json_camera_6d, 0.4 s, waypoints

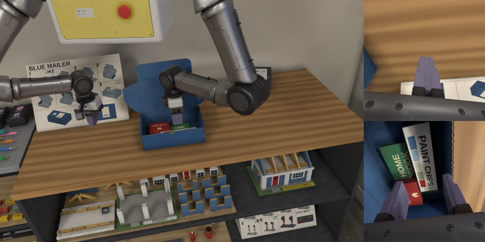R -20 -18 1265, 9 82 57, 11 56 -82, 55. L -345 2 1243, 9 81 58, -98 -3 19, 0. Base. Camera 824, -9 -81 -58
{"right": {"position": [-0.020, -0.018, 1.265], "rotation": [0.990, -0.136, 0.034, 0.106, 0.563, -0.820], "gripper": 0.055}, "left": {"position": [-0.345, 0.002, 1.243], "rotation": [-0.175, 0.582, -0.794, -0.981, -0.031, 0.193], "gripper": 0.000}, "base": [0.000, 0.000, 0.000]}

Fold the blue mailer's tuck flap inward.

{"right": {"position": [-0.024, -0.062, 1.237], "rotation": [0.994, -0.109, -0.006, 0.058, 0.572, -0.818], "gripper": 0.055}, "left": {"position": [-0.348, -0.039, 1.219], "rotation": [-0.178, 0.589, -0.788, -0.977, -0.012, 0.212], "gripper": 0.000}, "base": [0.000, 0.000, 0.000]}
